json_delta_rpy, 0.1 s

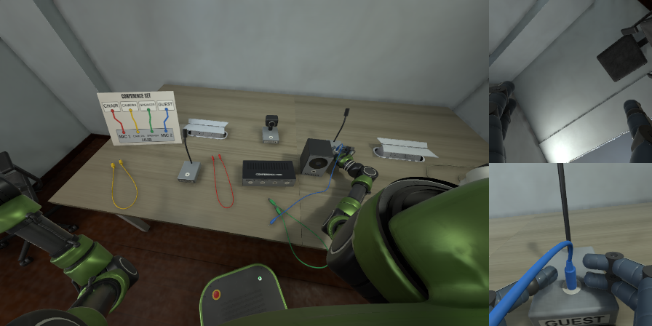R 585 -722 806, 88 -44 -17, -45 -89 0, 27, tips 0 -22 129, 12 21 130, -12 22 131. L 570 628 1126, 82 57 4, -39 60 -70, 126, tips 0 75 145, 12 -74 147, -12 -74 147. Base. Camera 106 -22 1476, 60 -18 -78, -28 -96 0

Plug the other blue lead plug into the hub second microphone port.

{"right": {"position": {"x": -7.7, "y": 2.2, "z": 2.4}, "grip": 0.22}}
